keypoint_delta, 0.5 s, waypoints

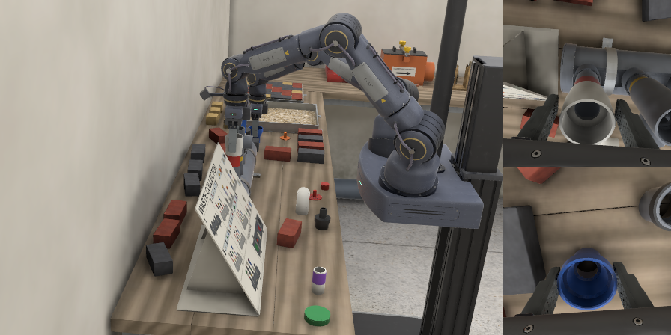R 52 811 2335, 0 100 0, 7 0 100, 58. L -23 623 1676, 0 100 0, 7 0 100, 64. Base. Camera 859, 2 38 92, 100 -5 0

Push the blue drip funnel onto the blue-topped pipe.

R499434494501499509499499489 L510455498501499501498499501 B500500500
